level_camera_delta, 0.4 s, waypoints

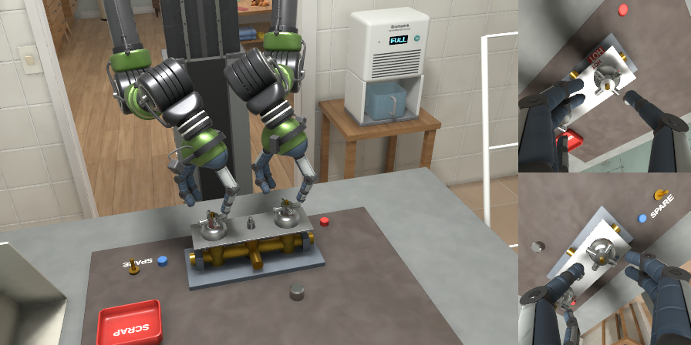R -117 519 764, -2 100 1, -87 -2 50, 55, tips 0 -37 145, 12 35 146, -12 35 147. L 29 519 797, -1 100 1, 84 2 -55, 56, tips 0 37 146, 12 -36 146, -12 -36 146. Base. Camera 693, -2 51 86, 100 4 0

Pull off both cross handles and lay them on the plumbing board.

R500533501500477500501t500500500i500500500m500501500 L499533502500492500501t500500500i500499500m500500500 B500500500
